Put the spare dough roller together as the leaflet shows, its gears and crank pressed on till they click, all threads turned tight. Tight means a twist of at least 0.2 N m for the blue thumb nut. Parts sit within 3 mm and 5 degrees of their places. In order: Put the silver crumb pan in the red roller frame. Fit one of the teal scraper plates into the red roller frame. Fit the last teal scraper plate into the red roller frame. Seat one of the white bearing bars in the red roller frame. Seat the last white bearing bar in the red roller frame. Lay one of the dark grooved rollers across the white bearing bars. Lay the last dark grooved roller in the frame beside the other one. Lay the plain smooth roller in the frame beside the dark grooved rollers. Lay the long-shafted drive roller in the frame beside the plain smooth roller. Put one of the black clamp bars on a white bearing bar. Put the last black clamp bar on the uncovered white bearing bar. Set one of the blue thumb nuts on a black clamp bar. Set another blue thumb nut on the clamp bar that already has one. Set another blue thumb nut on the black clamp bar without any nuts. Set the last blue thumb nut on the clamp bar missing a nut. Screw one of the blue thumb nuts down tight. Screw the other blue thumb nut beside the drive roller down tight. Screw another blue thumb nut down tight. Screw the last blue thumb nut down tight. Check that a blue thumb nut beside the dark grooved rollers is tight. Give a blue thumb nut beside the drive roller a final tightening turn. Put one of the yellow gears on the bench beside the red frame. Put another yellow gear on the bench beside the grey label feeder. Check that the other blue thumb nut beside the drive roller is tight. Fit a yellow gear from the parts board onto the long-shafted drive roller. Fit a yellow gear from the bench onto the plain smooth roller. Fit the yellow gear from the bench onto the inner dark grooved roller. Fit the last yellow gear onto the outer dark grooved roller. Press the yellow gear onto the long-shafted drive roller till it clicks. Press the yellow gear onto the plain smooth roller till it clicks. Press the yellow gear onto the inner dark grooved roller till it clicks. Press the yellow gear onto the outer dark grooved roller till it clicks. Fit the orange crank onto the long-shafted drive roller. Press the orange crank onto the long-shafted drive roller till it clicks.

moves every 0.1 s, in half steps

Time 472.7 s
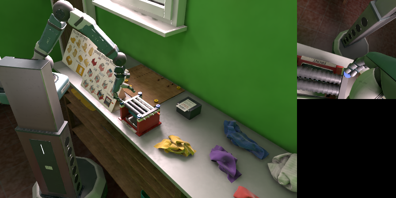C536 R471708543558581511421559485082t515499625i522594625m505597624e399589550

Rm500502502
hold
R502516501
R502496501500498496500i500519494m499501502
R501478498498488493500
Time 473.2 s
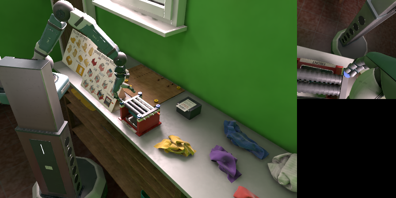C536 R471708543558581510420559487085t515499625i522600625m505598626e398589550

R496478494499462487500m499498500
R490488492496438481500i500493502m500497499
R490502492492424482500i499484505
R495506492489418483500i499484505m500499499
R495504492486416482500
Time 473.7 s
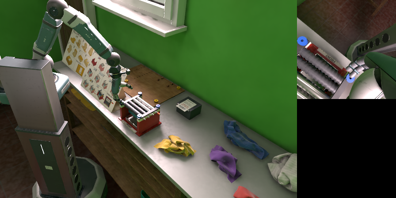C536 R470705543557575534442566452084t515499625i521601624m504595626e392585549

R495502492483418483500i500496501
R494504493479418483500
R498504495476418484500
R500502496475422486500i500499500
R497502497475428488500
